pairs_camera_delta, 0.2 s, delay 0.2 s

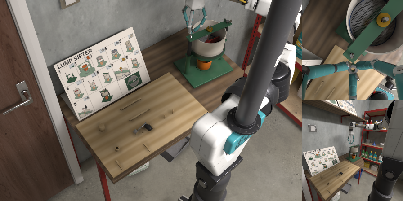R 182 -318 1733, -1 59 80, 65 62 -45, 14, tips 0 -13 199, 12 7 199, -10 7 198. Base. Camera 1543, 0 -59 -81

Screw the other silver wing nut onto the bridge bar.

position x=+2 y=+4 z=+25 rotation rx=+0.4 ry=-3.5 rz=-4.7 grip=-14 thumb thumb_x=+0 thumb_y=+5 thumb_z=-1 index index_x=-11 index_y=-5 index_z=-4 middle middle_x=+7 middle_y=-4 middle_z=-3 | base forward=+0 left=+0 turn_left=+0.0
